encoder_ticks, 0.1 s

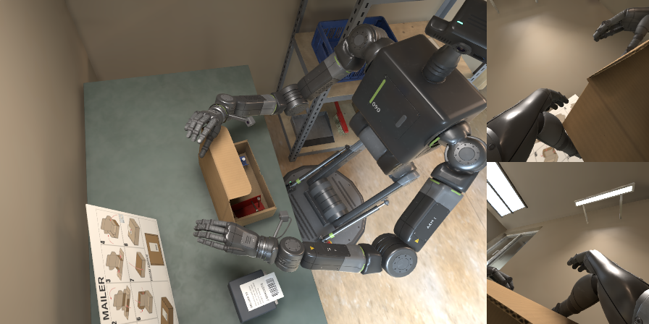R joints 30 10 0 84 119 -37 -88, 621 -140 1117, 74 66 -13, 12 7 99, 90, tips 15 -5 125, 21 99 126, 4 99 125, -13 99 122, -27 100 105. L joints 50 25 -45 71 -71 14 120, 683 69 1017, 61 -52 -60, -46 38 -80, 90, tips 15 6 125, 21 -99 126, 4 -99 126, -13 -100 121, -28 -99 105. Torso joints 332. Base. Camera 802 310 1960, -28 -37 -88, -89 45 9
2386,2159,2045,3005,3397,1623,1042,90,15,-5,125,21,99,126,4,99,125,-13,99,122,-27,100,105,2616,2334,1539,2855,1236,2209,3415,90,15,6,125,21,-99,126,4,-99,126,-13,-100,121,-28,-99,105,332,0,0,2048

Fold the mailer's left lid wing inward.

2366,2182,2034,3040,3427,1687,1017,90,16,-6,125,21,99,126,4,99,125,-13,100,122,-27,100,105,2618,2336,1536,2856,1235,2207,3418,90,15,6,124,21,-99,126,4,-99,126,-13,-100,121,-27,-99,105,332,0,0,2048
